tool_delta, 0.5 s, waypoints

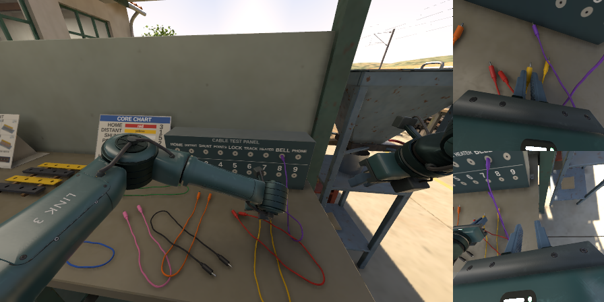R 336 240 323, -3 80 60, 100 -1 5, 26. L 113 408 412, 4 76 65, 100 0 -7, 10. Base. Camera 466, 0 43 90, 100 0 0

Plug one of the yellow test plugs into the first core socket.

R500500500 L552421454500500501490
